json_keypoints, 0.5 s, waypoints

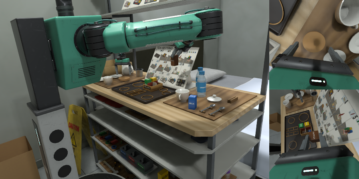R 650 -137 239, 9 69 -71, 99 -13 0, 34. L 589 362 71, 0 0 -100, -45 89 0, 110. Base. Camera -306 -942 427, 58 76 -30, 78 -63 -8
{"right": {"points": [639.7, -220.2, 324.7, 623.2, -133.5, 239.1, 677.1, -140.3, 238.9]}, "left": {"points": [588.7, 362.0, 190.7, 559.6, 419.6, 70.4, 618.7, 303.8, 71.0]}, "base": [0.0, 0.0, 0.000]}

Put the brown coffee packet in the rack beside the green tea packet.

{"right": {"points": [555.8, -97.3, 216.0, 549.6, -12.6, 130.7, 569.5, -13.6, 130.5]}, "left": {"points": [588.6, 362.4, 190.5, 559.6, 420.0, 70.3, 618.6, 304.2, 70.8]}, "base": [0.1, 0.0, 0.000]}
